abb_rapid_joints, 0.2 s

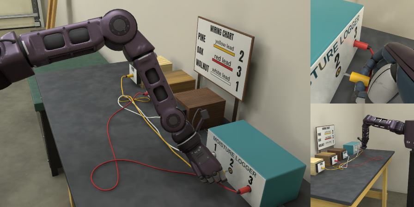R joints 124 60 118 88 12 -11 -93, 70 -724 37, 27 -44 -85, -89 -45 -5, 3, tips 14 26 90, 16 46 92, 6 38 53, -9 36 47, -18 35 43. Torso joints 637. Base. Camera -574 -595 586, 88 6 -46, 8 -100 2
MoveAbsJ [123.7,60.1,117.5,88.0,12.2,-10.6,-93.3], vmax, fine, tool0;
g_MoveTo 3.2;
Set_thumb [13.7,26.2,90.2];
Set_index [15.6,46.0,91.8];
Set_middle [5.5,37.9,52.9];
Set_ring [-8.6,35.8,46.8];
Set_little [-18.4,35.0,42.6];
Set_torso [636.6];
Set_base [0.0,0.0,0.0];

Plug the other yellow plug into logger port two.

MoveAbsJ [123.0,60.2,117.9,86.9,12.5,-9.8,-93.2], vmax, fine, tool0;
g_MoveTo 0.0;
Set_thumb [15.4,41.1,82.1];
Set_index [19.8,29.8,80.5];
Set_ring [-8.9,35.1,47.4];
Set_little [-18.0,35.0,42.6];
Set_base [-0.2,0.0,0.0];
